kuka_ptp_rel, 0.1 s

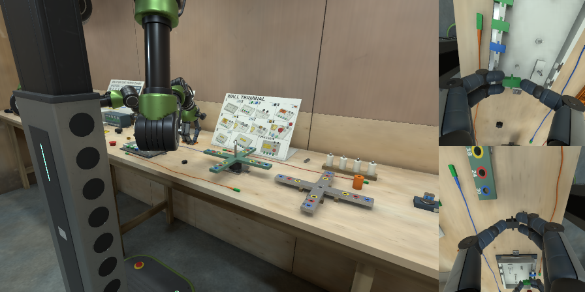R joints -36 -24 133 -24 -75 -146, 335 -92 105, 3 -2 -100, -100 -3 -3, 15, tips 0 -17 145, 12 15 146, -12 17 147. L joints -26 -36 132 -25 -62 -142, 301 163 64, 4 1 -100, 99 12 4, 22, tips 0 21 129, 12 -19 130, -12 -18 130. Torso joints 687. Base. Camera -411 -757 412, 78 54 -32, 57 -82 0

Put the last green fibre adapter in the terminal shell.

R: PTP_REL {A1 -0.58, A2 -0.55, A3 -0.09, A4 0.29, A5 0.67, A6 0.05}
R: GRIP(0.6)
L: PTP_REL {A1 0.48, A2 -1.25, A3 -0.65, A4 1.03, A5 2.64, A6 -1.49}
L: GRIP(18.3)
